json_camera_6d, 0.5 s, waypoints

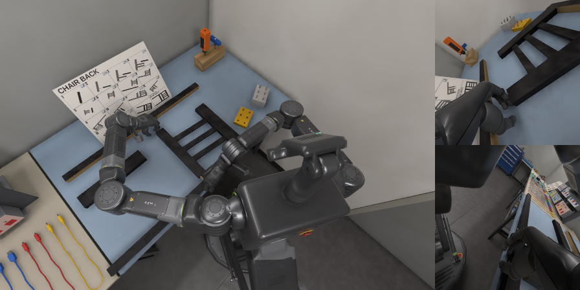R -15 178 922, -7 43 90, -71 62 -35, 20, tips 15 29 125, 24 64 126, 7 64 126, -10 40 66, -21 39 59. L -319 -63 1016, -7 42 91, -70 62 -34, 20, tips 15 -29 124, 23 -64 126, 6 -64 125, -10 -40 66, -22 -39 60. Base. Camera 930, 7 -42 -90
{"right": {"position": [-0.015, 0.178, 0.922], "rotation": [0.702, 0.662, -0.262, -0.709, 0.615, -0.345], "gripper": 0.020, "thumb": [0.015, 0.029, 0.125], "index": [0.024, 0.064, 0.126], "middle": [0.007, 0.064, 0.126], "ring": [-0.010, 0.040, 0.066], "little": [-0.021, 0.039, 0.059]}, "left": {"position": [-0.319, -0.063, 1.016], "rotation": [0.708, 0.659, -0.255, -0.703, 0.624, -0.341], "gripper": 0.020, "thumb": [0.015, -0.029, 0.124], "index": [0.023, -0.064, 0.126], "middle": [0.006, -0.064, 0.125], "ring": [-0.010, -0.040, 0.066], "little": [-0.022, -0.039, 0.060]}, "base": [0.000, 0.000, 0.000]}

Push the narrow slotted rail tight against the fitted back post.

{"right": {"position": [-0.019, 0.174, 0.928], "rotation": [0.709, 0.656, -0.260, -0.702, 0.621, -0.347], "gripper": 0.020, "thumb": [0.015, 0.029, 0.125], "index": [0.024, 0.064, 0.125], "middle": [0.006, 0.065, 0.126], "ring": [-0.010, 0.041, 0.066], "little": [-0.021, 0.039, 0.060]}, "left": {"position": [-0.304, -0.046, 1.011], "rotation": [0.708, 0.658, -0.256, -0.703, 0.624, -0.340], "gripper": 0.020, "thumb": [0.015, -0.029, 0.124], "index": [0.024, -0.065, 0.126], "middle": [0.006, -0.064, 0.125], "ring": [-0.010, -0.040, 0.067], "little": [-0.021, -0.039, 0.060]}, "base": [0.000, 0.000, 0.000]}
